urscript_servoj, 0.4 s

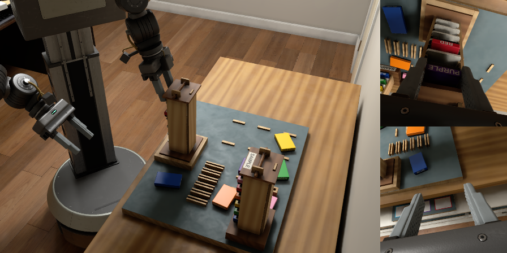R joints 83 47 -107 118 -18 -33 -83, 572 -141 1010, 61 51 -61, 64 -77 0, 56. L joints 117 6 -124 105 -66 6 -137, 543 135 1066, 24 20 -95, -63 78 0, 47. Torso joints 814. Base. Camera 1441 -274 1756, -67 36 -64, 48 88 0
servoj([1.4400, 0.8128, -1.8603, 2.0659, -0.3137, -0.5801, -1.4547]) # right
rq_move(125) # right
servoj([2.0436, 0.1015, -2.1714, 1.8270, -1.1591, 0.0999, -2.3911]) # left
rq_move(146) # left
set_torso([0.814])
set_base([0.000, 0.000, 0.0000])

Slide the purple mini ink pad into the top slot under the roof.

servoj([2.0422, 0.0989, -2.1726, 1.8238, -1.1610, 0.1070, -2.3941]) # left
rq_move(111) # left
set_base([0.000, 0.000, 0.0001])
